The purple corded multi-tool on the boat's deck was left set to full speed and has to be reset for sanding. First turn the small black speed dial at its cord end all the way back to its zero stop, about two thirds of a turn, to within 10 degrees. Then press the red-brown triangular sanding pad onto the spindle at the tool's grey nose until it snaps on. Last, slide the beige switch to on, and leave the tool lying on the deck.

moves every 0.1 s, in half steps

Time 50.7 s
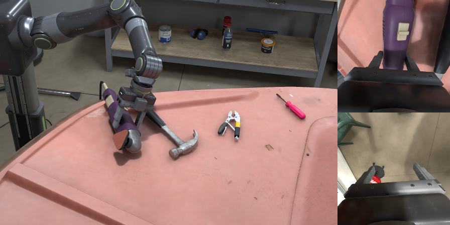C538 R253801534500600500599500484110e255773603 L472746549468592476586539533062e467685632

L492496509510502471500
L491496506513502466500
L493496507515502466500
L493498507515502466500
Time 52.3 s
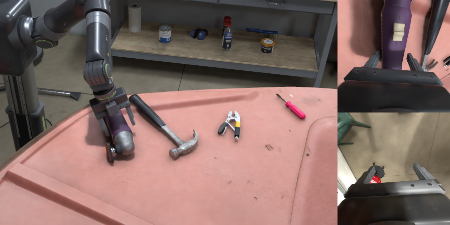C538 R253801534500600500599500484110e255773603 L468747548529596500591473532077e445664616

hold
hold
hold
hold
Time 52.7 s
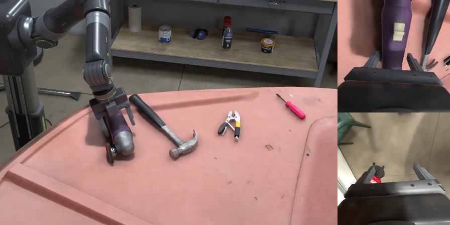C538 R253801534500600500599500484110e255773603 L469747548529596500591473532077e445664616

hold
L499494504
hold
L499496504
hold
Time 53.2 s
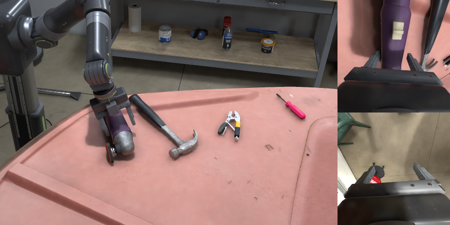C538 R253801534500600500599500484110e255773603 L469746548529596500591473532077e445664616

hold
L491472504
L485442503500500500503
L483422503
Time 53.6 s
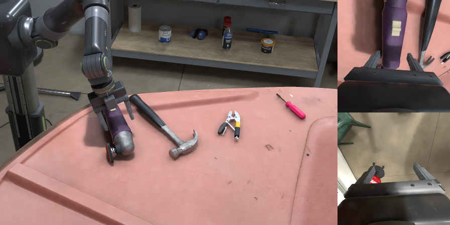C538 R253801534500600500599500484110e255773603 L467739548529596500591473532077e444662617

L484418511502500500460
L482434537504496509460
L481456564509492518460
L481480578512494523460
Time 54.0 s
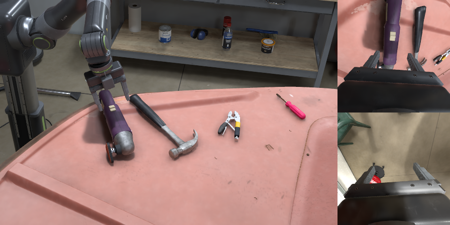C538 R252801534500600500599500484110e255773603 L464727554522597504591478534079e447660625

L476500579514496523460
L475512566512498521460
L476518548509500514460
L482514529507502507464
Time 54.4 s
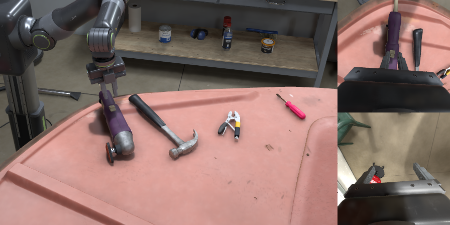C538 R253801534500600500599500484110e255772603 L459729568507599512594489533014e458668635

L489508516
L494504511502500502500
hold
hold
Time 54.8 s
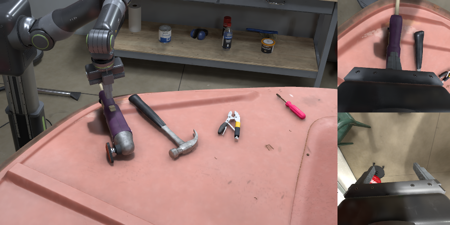C538 R253801534500600500599500484110e254772603 L458730568506599513594490533000e460671635

hold
hold
L497498505
hold
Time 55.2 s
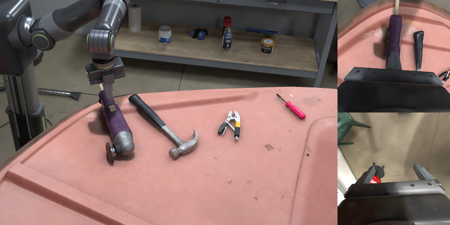C538 R253801534500600500599500484110e255773603 L458730569506599513594490533000e460670635

hold
L497498505
hold
hold
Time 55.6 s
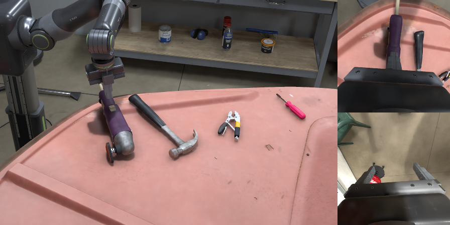C538 R253801534500600500599500484110e255773603 L458730568506599513594490533000e460670635

L501522504499500504500
L504542501499500506500
L506536501
L502518500
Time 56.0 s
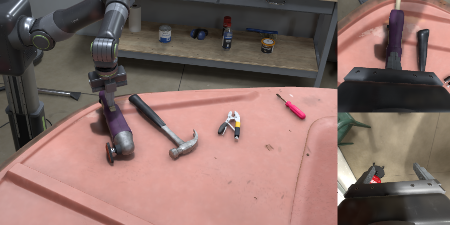C538 R253801534500600500599500484110e255773603 L459737567503599513594493533000e461673634

L500506502
L498500500
L501500496
L502500492
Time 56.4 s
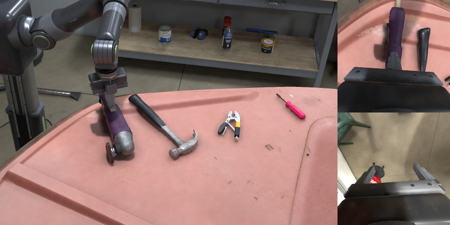C538 R253801535500600500599500484110e255772603 L460737566503599513594493533000e459671632

L502500490
L501500494
L500500500
L500500502498500502500
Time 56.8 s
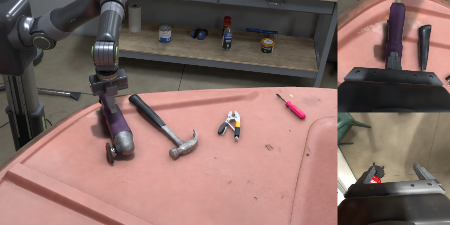C538 R253801534500600500599500484110e255772603 L460737564503599513594493533000e457669630

hold
hold
hold
L497484504
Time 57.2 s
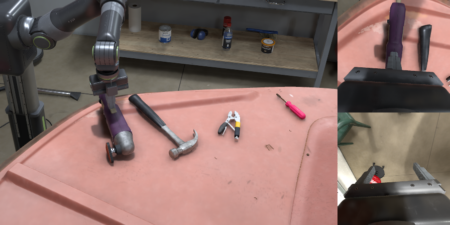C538 R253801534500600500599500484110e255772603 L460737564502599513594493533000e457669630

L495466505500500500540
L494448509500500500540
L491436513500500500540
L492432511498500500540
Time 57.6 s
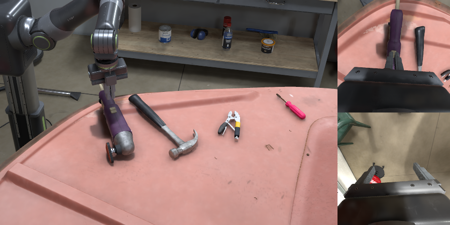C538 R253801534500600500599500484110e255773603 L459726565502599513594494533012e455666632

L495434505500500500540
L496436501500500498540
L496440499500500498537
L498454502
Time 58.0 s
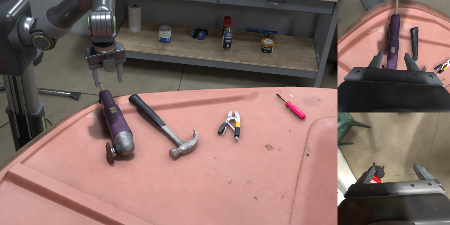C538 R253801534500600500599500484110e255773603 L459712564503599513594493533069e449660631

L499472504
L499486506
hold
hold
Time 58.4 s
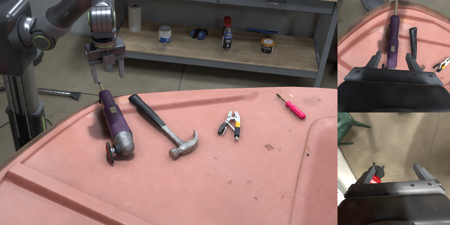C538 R253801534500600500599500484110e255773603 L459710564503599513594493533070e448659631

hold
hold
hold
hold
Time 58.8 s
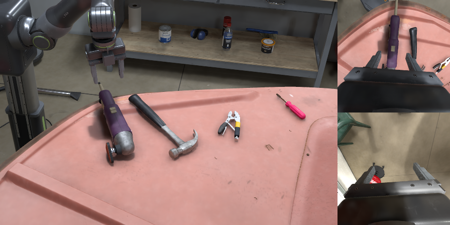C538 R253801534500600500599500484110e255773603 L459710564503599513594493533070e448659631

hold
hold
hold
hold
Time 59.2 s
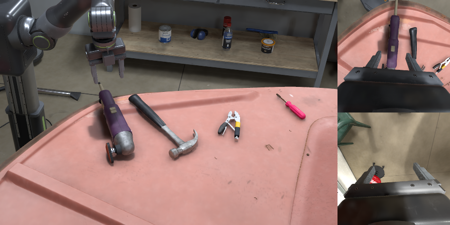C538 R253801534500600500599500484110e255773603 L459710564503599513594493533070e448659631

hold
hold
hold
hold
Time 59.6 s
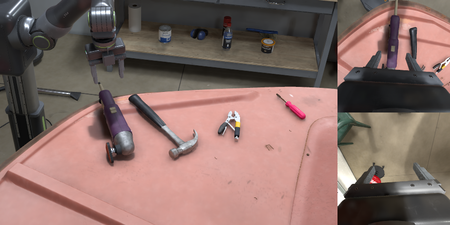C538 R253801534500600500599500484110e255773603 L459710564503599513594493533070e448659631

hold
hold
hold
hold
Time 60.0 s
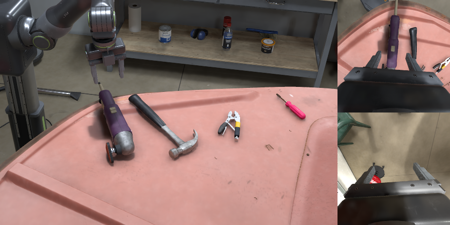C538 R253801534500600500599500484110e255773603 L459710564503599513594493533070e448659631

hold
hold
hold
hold
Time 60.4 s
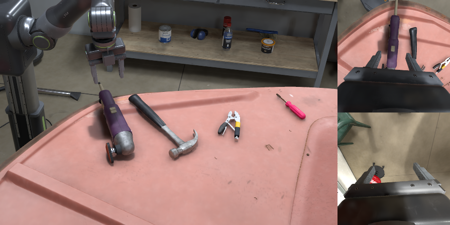C538 R253801534500600500599500484110e255773603 L459710564503599513594493533070e448659631

done
